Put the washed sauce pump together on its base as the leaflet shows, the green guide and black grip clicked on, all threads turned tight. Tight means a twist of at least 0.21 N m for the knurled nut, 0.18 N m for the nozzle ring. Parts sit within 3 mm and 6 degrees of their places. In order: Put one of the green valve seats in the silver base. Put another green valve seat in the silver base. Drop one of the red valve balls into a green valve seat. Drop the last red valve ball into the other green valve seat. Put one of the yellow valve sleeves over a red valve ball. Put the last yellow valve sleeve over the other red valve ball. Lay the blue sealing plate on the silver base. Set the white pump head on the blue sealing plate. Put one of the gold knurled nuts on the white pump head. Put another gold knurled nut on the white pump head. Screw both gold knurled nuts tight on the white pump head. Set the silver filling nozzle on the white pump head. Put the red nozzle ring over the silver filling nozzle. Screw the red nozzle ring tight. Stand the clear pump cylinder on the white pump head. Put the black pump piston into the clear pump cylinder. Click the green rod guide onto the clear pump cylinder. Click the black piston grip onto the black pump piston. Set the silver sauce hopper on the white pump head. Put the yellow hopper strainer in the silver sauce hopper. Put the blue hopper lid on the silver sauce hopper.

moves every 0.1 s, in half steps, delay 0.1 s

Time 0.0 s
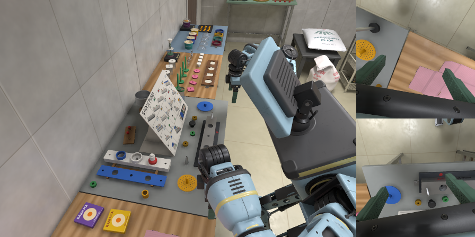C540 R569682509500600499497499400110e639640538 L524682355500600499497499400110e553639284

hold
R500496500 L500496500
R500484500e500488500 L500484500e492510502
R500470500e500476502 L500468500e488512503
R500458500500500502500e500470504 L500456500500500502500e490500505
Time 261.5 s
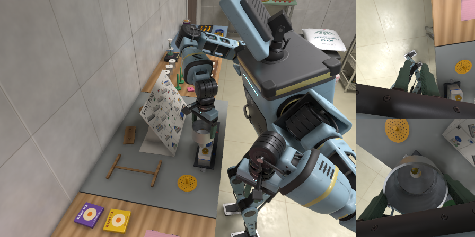C540 R524676433500600500436500577099e510600506 L554664346500600500418500557020e617633307

R500498502500502500500
hold
hold
B499500500
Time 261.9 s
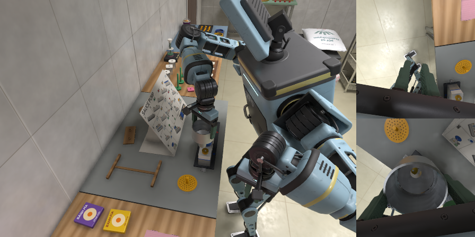C540 R524676434500600500436500577099e510600507 L554664346500600500418500557020e617633307

B490498500
B476495500
B462492500
B457491500
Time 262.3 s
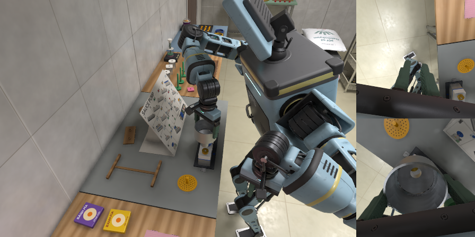C540 R529677435501600500437500577099e514600508 L559664348501600500418501557020e621633309

B462492500
B476496500
hold
hold
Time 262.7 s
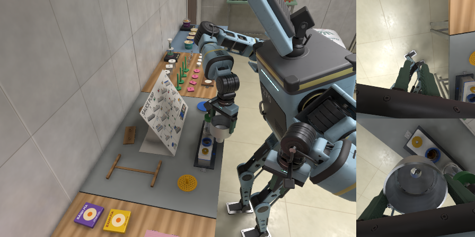C540 R545676441499600500436500577099e529600513 L575663353499600499418500557020e636633314

hold
hold
hold
hold
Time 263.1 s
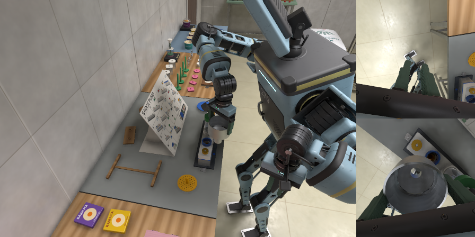C540 R543676440500600500436500577099e529600513 L573664352500600500418500557020e636633313

hold
hold
hold
hold
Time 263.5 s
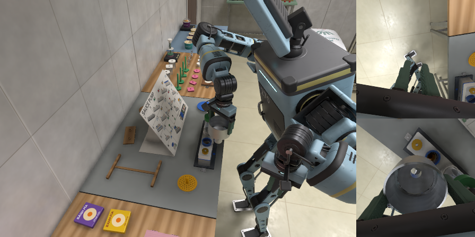C540 R543676440500600500436500577099e529600513 L573664352500600500418500557020e636633313

R502512498
R500524496500498500500
R500520498
hold
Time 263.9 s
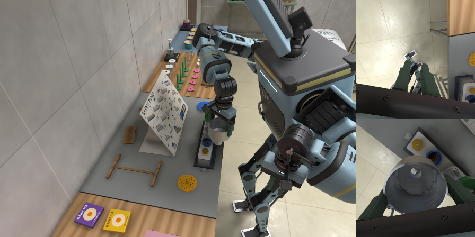C540 R543680439500600500436500577099e528602512 L573664352500600500418500557020e636633313

hold
hold
R483502513
R466504526
R456508535500500498500
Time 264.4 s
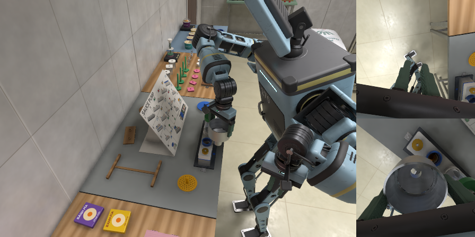C540 R542680440500600500436500577099e528602513 L573664352500600500418500557020e636633313

R456510535
R462514528
R473516522
R485518513
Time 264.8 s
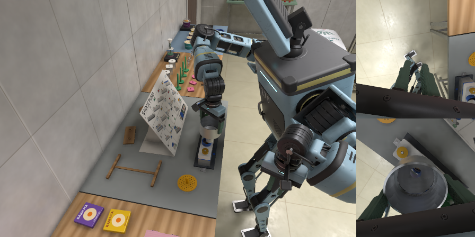C540 R533683448501600500436501577099e527606522 L573664352500600500418500557020e636633313

R494516504498500500500
R500510500
hold
hold
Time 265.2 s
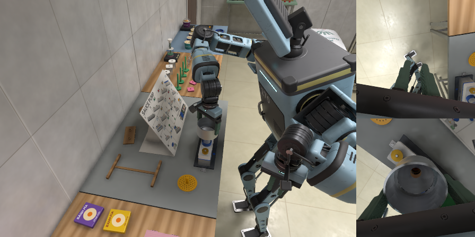C540 R531686449501600499436501577099e526607523 L573664352500600500418500557020e636633313

hold
R500504498
R500510498
R500514500
R500510500
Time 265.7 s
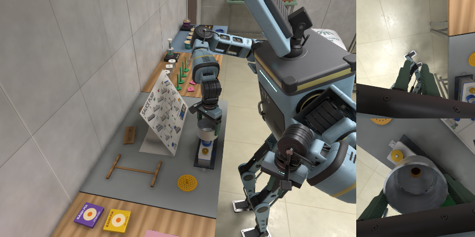C540 R531687449501600499436501577099e526608523 L573664352500600500418500557020e636633313

R500506500
hold
hold
hold
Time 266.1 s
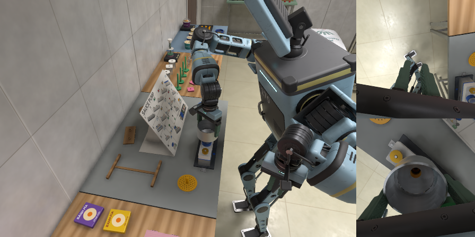C540 R531689449501600499436501577099e526609522 L573664352500600500418500557020e636633313

R500500500500500500511
hold
hold
hold
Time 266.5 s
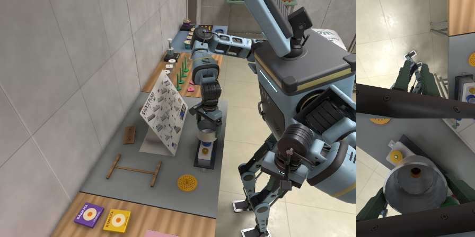C540 R531689449501600499436501577110e526609522 L573664352500600500418500557020e636633313

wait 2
R502470500 L477516519500500500512
R502440506 L452534537
R504424526e516452531 L433544550
R507428552 L425550557
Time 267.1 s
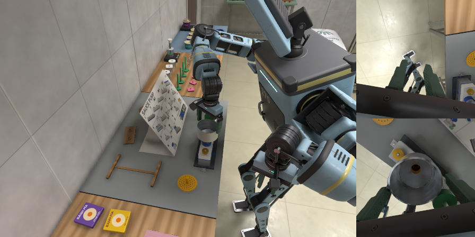C540 R532681450501600499436501577110e527606524 L567669357500600500418501557032e630629312

R513444575 L424552561
R516466593502500500500 L424554563
R518482601 L424552561
R518488603 L422552561e388476533
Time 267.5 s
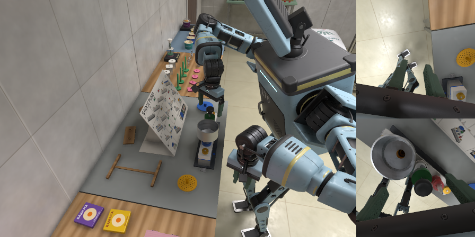C540 R535670467501600499436501577110e531598540 L551680370501600499418501557032e607620314

R518492603 L422552561e388482543
R518492603e553504603 L422552559
R519492605502500500500e562508602 L424554561
R518490603 L424552561
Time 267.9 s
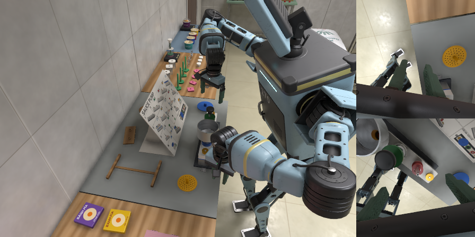C540 R539668492501600499436501577110e544600568 L532693384501600499418501557032e578617326

R518494603 L424552559
R518492603 L422552559
R518490603 L426552559
R518490603 L429548557
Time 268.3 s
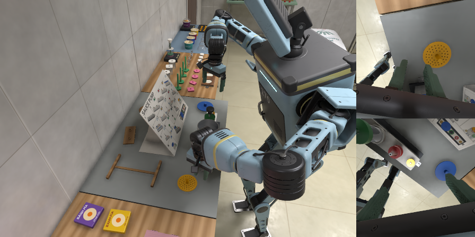C540 R543666511501600499436501577110e558606584 L518703396501600499418501557032e564621336

R518492603 L439540546
R520492603502502502500 L454532535e465518546
R520492603 L475516520e482506527
R520490601502500500500 L490504507
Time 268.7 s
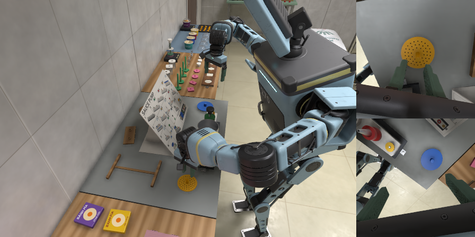C540 R547664533500600499436501577110e581619599 L507711405500600499418501557032e553627349

R518490593
R513494579
R505496546 L500500498
R501498516
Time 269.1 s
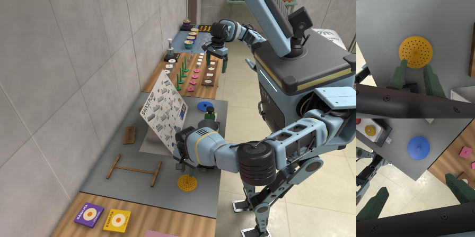C540 R550663552500600499436501577110e602633604 L506711405500600499418500557032e552627350

hold
hold
hold
hold
L500520502502500500500
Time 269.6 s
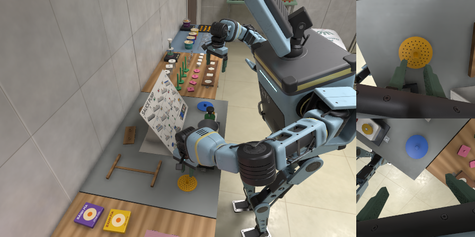C540 R550663552500600500436500577110e602633604 L506711405500600499418500557032e552627350

L502542502
L502556502
L500556500
L500548500
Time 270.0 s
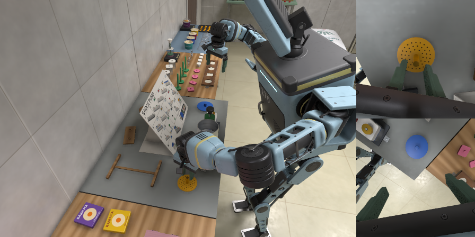C540 R550663552500600500436500577110e602632604 L506719405500600500418500557032e551631351

L500534500
L500518500
Le496496504
hold
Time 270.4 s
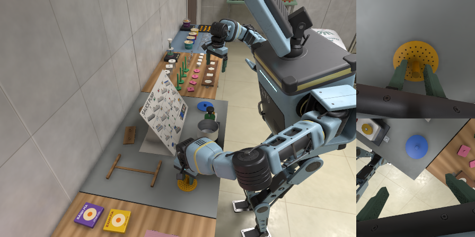C540 R550663552500600500436500577110e602632604 L506726405500600500418500558032e551636352

L500498500500500500476
hold
hold
hold
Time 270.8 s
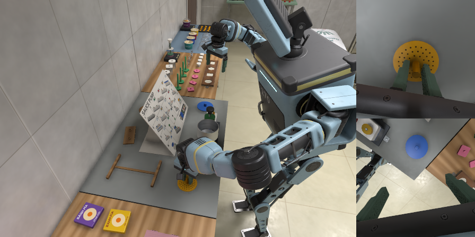C540 R550663552500600500436500577110e602633604 L506726405500600500418500557017e551635353

hold
hold
L500500500500500500495
hold
L500500500500500500504
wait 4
L500468500
L500434500
L498406500
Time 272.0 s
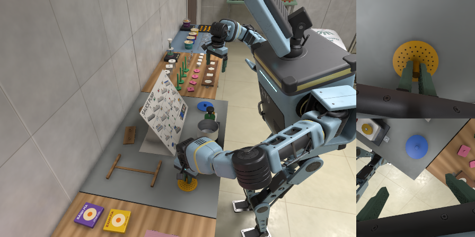C540 R550663552500600500436500577110e602633604 L506722405500600500418499557012e551631351

L502398500e509444485
L500390500e509438489
L502388502e511442491
L505390510e510446495
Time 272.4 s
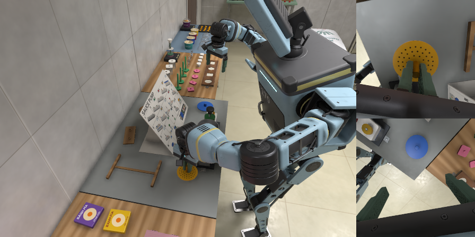C540 R550663552500600500436500577110e602633604 L506703405499600500418499557012e553622348

L511396519e508448501
L522408539e501452514
L534420560
L547452579
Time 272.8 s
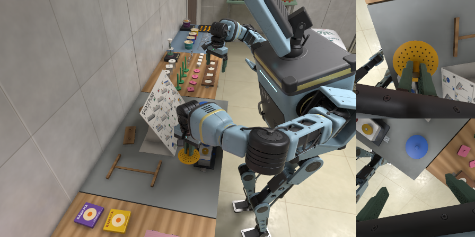C540 R550663552500600500436500577110e602632604 L510678411499600500418499557012e555609350

L552472589
L554488595500502498500e474480558
L554496595e474478564
L554500593
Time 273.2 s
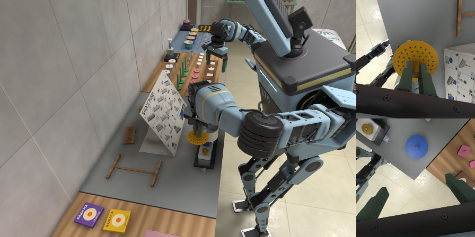C540 R550663552500600500436500577110e602632604 L521673431500600500418500558012e549604362

L552500587
L540500570
L527500548
L513500523
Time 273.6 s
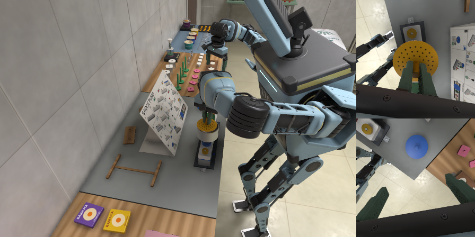C540 R550663552500600500436500577110e602632604 L530673446500600500418500558012e546603372

L504500508
L500500500
hold
hold
hold
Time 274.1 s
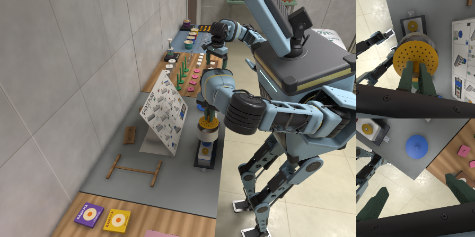C540 R550663552500600500436500577110e602633604 L532673449500600500418500558012e545603374

hold
L498500498
hold
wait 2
L498518500498500502500
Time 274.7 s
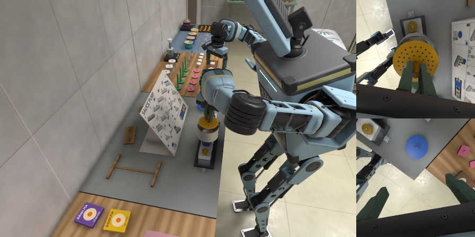C540 R550663552500600500436500577110e602633604 L532673449500600500418500558012e545603374

L498532500
L500532500498500500500
L500522500e496506506
L500512500e498500506
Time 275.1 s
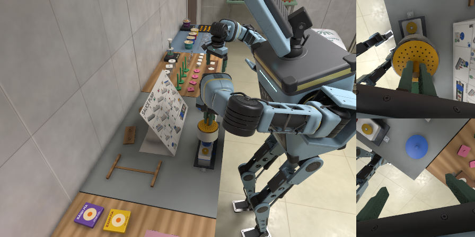C540 R550663552500600500436500577110e602633604 L531678449500600499418500558012e544605375

hold
hold
L500516500
L500532500
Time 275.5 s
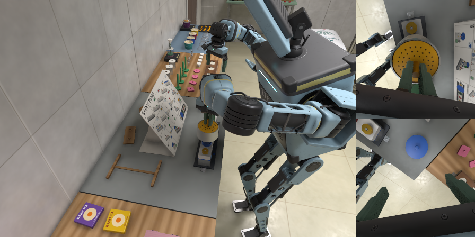C540 R550663552500600500436500577110e602633604 L531679449499600499418500558012e544605375

L500542500
L500540500
L498538500
L500532498
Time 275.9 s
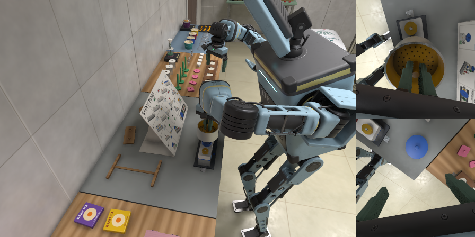C540 R550663552500600500436500577110e602633604 L531689449500600499418500558012e542611376

L500518498
L500506500
hold
hold
L500502500500500500510
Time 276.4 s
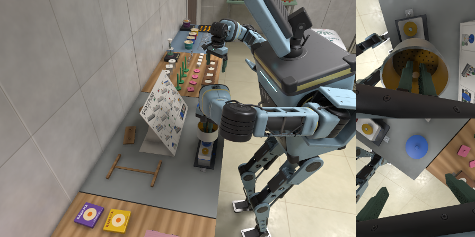C540 R550663552500600500436500577110e602633604 L531691449500600499418500558012e542613376

Le500494506
hold
hold
hold
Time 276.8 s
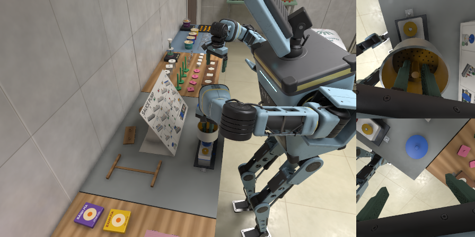C540 R550663552500600500436500577110e602633604 L531692449500600499418500558022e542612377

hold
R488526497500500500460 L500468500
R476554494500500500460 L502438496
R467576490500500500460 L507424480
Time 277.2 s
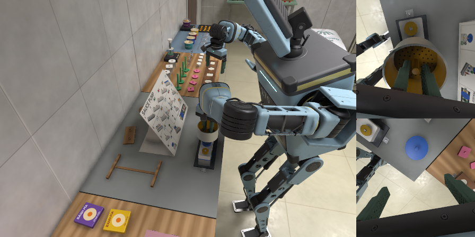C540 R549666551500600500436500577099e602633604 L531687449500600499418500558022e542611376

R465590488500500500460 L517426459e527454452
R467596488500500500460 L528444434e536462432
R473596492500500502472 L537466416e543478415
R478598493 L540482405e548492409
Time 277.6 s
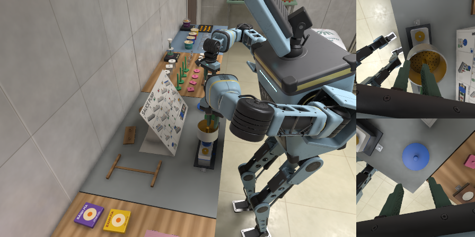C540 R541688549500600500436500577035e596630603 L537673436499600499418500558022e551601362

R484600495 L542490401e556498406
R488596495 L540488403
R492588497 L540490403
R496568498 L540492403
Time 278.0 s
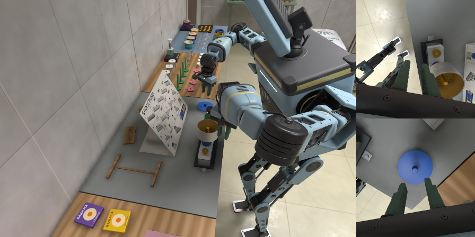C540 R539707548500600500436500577035e590630603 L545671418499600500418500558022e560601346

R500544500 L540492403e589512416
R500522500 L542490403
R500506500500502500500 L542490403
L542490403
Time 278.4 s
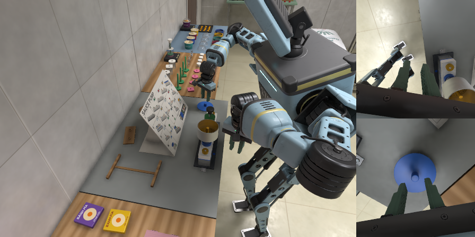C540 R539715548500600500436500577035e586630601 L555668394500600500418500558022e586607323

L540490403
L540490401
L540490403500500500500
L542490403
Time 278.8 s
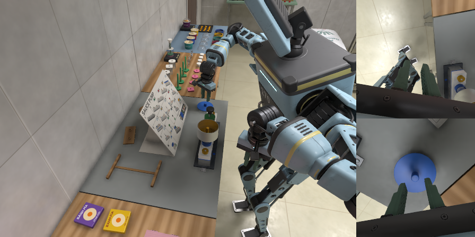C540 R539715548500600500436500577035e586630601 L563666373500600500418500558022e612619313

L540490405
L537492414
L529492426e571548508
L517494455
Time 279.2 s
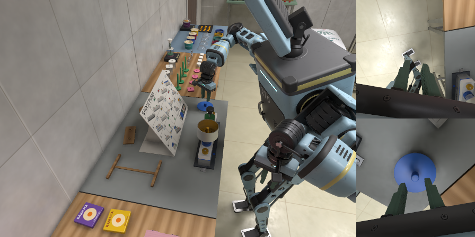C540 R539715548500600500436500577035e586630601 L571664357499600501418499558022e630628312

hold
L498498498
hold
hold
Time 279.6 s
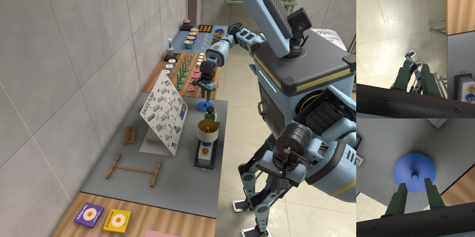C540 R539715548500600500436500577035e586631602 L572664353500600500418500558022e635632313

hold
R502530500
R502558500
R502560500
R500548500
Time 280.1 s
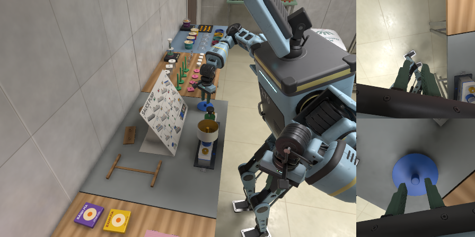C540 R539723548500600500436500577035e582632600 L572664353500600500418500558022e634632313

R500526500
R500508500
hold
R500500500500500500476
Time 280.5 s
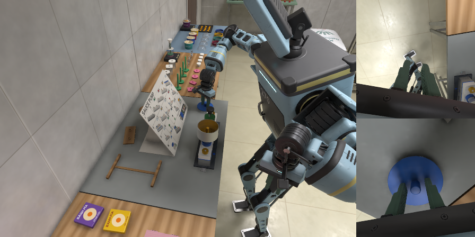C540 R539728548500600500436500577035e580632600 L572664353500600500418500558022e634632313

hold
hold
hold
hold
R500500500500500500493
R500500500500500500504
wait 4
R500468500
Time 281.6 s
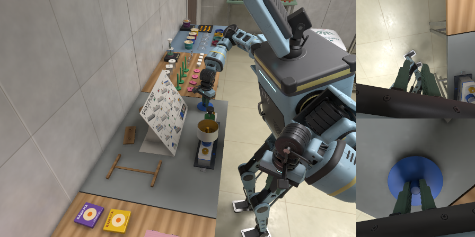C540 R539728548500600500436500577017e580632600 L572664353500600500418500558022e634632313

R502432500
R502406500
R502394500
R502388500
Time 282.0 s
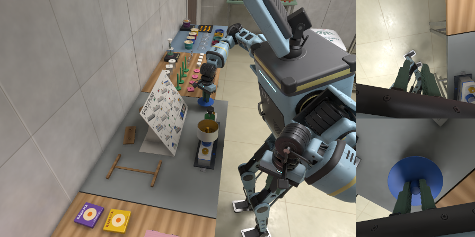C540 R539713548500600500436500577017e589631602 L572664353500600500418500558022e634632313

R502390502
R502390502
R500390500
R500390494
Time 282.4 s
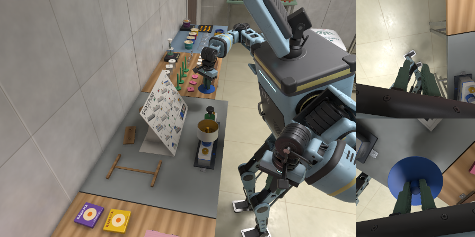C540 R540692548500600500436500577017e594630603 L572664353500600500418500558022e634632313

R499392486
R498400466
R494412442
R493434418500498500500e416450473
